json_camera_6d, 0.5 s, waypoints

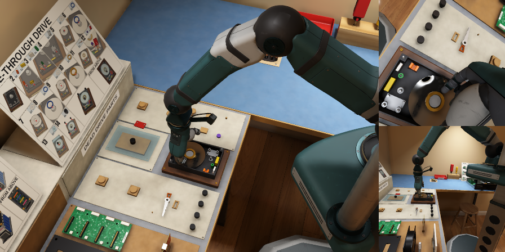R 3 61 1317, 33 10 94, -44 90 6, 51, tips 15 1 124, 15 92 126, 6 43 74. Base. Camera 1145, 0 -62 -79
{"arm": {"position": [0.003, 0.061, 1.317], "rotation": [0.835, 0.433, -0.339, -0.440, 0.896, 0.060], "gripper": 0.051, "thumb": [0.015, 0.001, 0.124], "index": [0.015, 0.092, 0.126], "middle": [0.006, 0.043, 0.074]}, "base": [0.000, 0.000, 0.000]}

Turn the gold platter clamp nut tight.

{"arm": {"position": [-0.003, 0.061, 1.317], "rotation": [0.838, -0.428, 0.338, 0.435, 0.898, 0.059], "gripper": 0.052, "thumb": [0.016, 0.002, 0.124], "index": [0.015, 0.093, 0.125], "middle": [0.006, 0.043, 0.074]}, "base": [0.000, 0.000, 0.000]}
